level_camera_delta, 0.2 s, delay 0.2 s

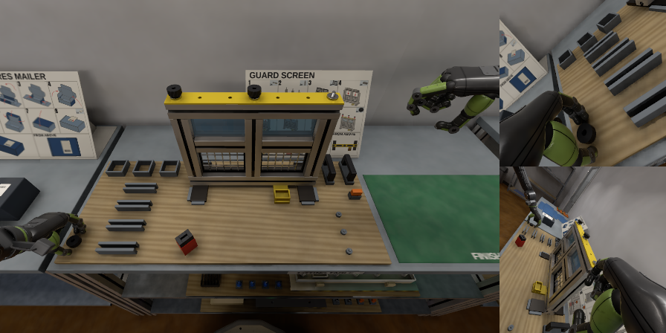R 340 281 364, -32 94 12, -88 -34 32, 25, tips 16 19 106, 17 75 108, 6 44 74, -10 40 66, -22 39 59. L -475 596 258, 0 100 0, -1 0 -100, 43, tips 15 -18 124, 24 -76 126, 6 -76 125, -10 -40 66, -21 -39 59. Base. Head 0 49. Camera 625, 0 75 66, 100 0 0

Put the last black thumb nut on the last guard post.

R500500500500500500501t500500500i500500500m500500499r500500500l500500500 L500504500500500500497t500497500i500503500m500503500r500500499l500500500 B500500500
